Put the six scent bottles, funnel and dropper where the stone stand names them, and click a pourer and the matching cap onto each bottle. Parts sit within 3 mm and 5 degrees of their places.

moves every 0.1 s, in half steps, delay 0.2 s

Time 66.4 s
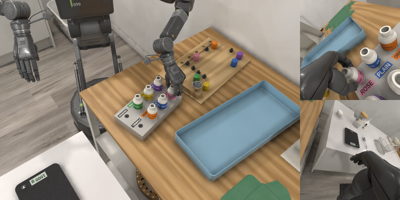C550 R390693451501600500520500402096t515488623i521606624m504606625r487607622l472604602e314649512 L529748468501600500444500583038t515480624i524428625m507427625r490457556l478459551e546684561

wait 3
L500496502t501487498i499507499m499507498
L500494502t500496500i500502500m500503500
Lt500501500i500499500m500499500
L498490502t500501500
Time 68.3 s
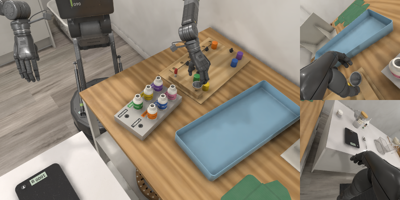C550 R390693451501600500520500402096t515488623i521606624m504606625r487607622l472604602e314649512 L559739480500600500441500580061t515492625i524416625m507415625r490459564l478460558e553679579

hold
hold
hold
hold
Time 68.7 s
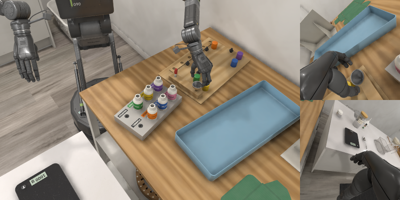C550 R390693451501600500520500402096t515488623i521606624m504606625r487607622l472604602e314649512 L561742481500600500441500581061t515492625i524415625m507415625r490459566l478460559e553680579

L498514502
L498530502
L498538504
L500532502t500498500i500503500m500503500
L498522502t500492500i500509500m500508500
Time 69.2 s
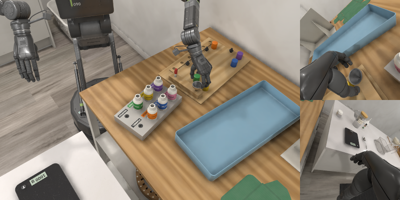C550 R390693451501600500520500402096t515488623i521606624m504606625r487607622l472604602e314649512 L561746481500600500441500581061t515492625i524415625m507415625r490459566l478460559e552680579

L498514502t500488500i500512500m500512500
L498506502t500489500i500512500m500512500
Lt500490500i500505500m500505500
Lt500498499i500501499m500500499
